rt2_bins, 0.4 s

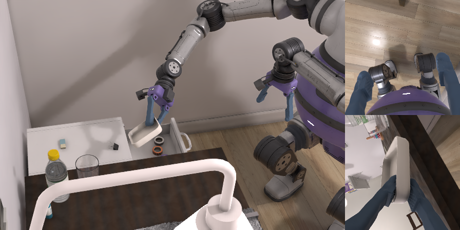R 669 -311 256, 78 53 -32, -54 34 -77, 7. L 369 -75 323, 0 0 -100, 0 -100 0, 100. Camera 1417 551 1286, -53 -54 -65, -75 66 5

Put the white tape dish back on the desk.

0 126 143 126 91 109 172 253 128 128 128 128 128 128 0
